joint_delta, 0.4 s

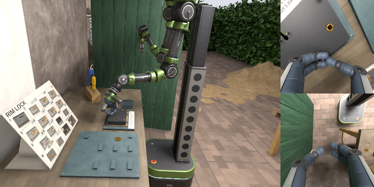R joints 37 0 138 -30 -107 -149, 325 -469 303, -1 0 -100, -8 100 0, 16, tips 0 -17 146, 12 16 147, -12 16 146. L joints 24 2 86 -25 -45 -146, 512 452 38, 9 10 -99, 68 72 14, 0, tips 0 6 129, 12 -6 130, -12 -5 130. Torso joints 789. Base. Camera 339 1507 616, -2 -93 -37, -100 -1 6

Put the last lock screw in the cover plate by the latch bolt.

R500500499500500500499t500500500i500500500m500499500 L499500498499501502500t500500500i500500500m500500500 B500500500
